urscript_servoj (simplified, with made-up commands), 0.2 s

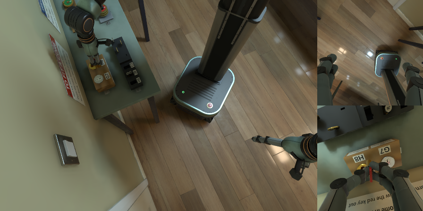R joints 2 34 88 30 -84 -39, 449 -451 120, 10 -6 -99, 78 62 4, 0, tips 0 -6 145, 12 6 146, -12 6 146. L joints 13 18 101 19 -114 94, 471 326 221, 0 0 -100, 0 -100 0, 126, tips 0 75 145, 12 -74 147, -12 -74 147. Torso joints 945. Base. Camera 668 32 863, -21 -18 -96, -49 87 -5
right: servoj([0.0263, 0.5849, 1.5435, 0.5212, -1.4687, -0.6788])
right: rq_move(255)
right: set_thumb([0.000, -0.006, 0.145])
right: set_index([0.012, 0.006, 0.146])
right: set_middle([-0.012, 0.006, 0.146])
left: servoj([0.2291, 0.3138, 1.7682, 0.3362, -1.9869, 1.6375])
left: rq_move(0)
left: set_thumb([0.000, 0.075, 0.145])
left: set_index([0.012, -0.074, 0.147])
left: set_middle([-0.012, -0.074, 0.147])
set_torso([0.945])
set_base([0.000, 0.000, 0.0000])

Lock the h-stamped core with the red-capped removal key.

right: servoj([0.0427, 0.6303, 1.4783, 0.5451, -1.4262, -0.7327])
right: set_thumb([0.000, 0.021, 0.127])
right: set_index([0.012, -0.017, 0.132])
right: set_middle([-0.012, -0.020, 0.130])
set_base([0.000, 0.000, 0.0001])
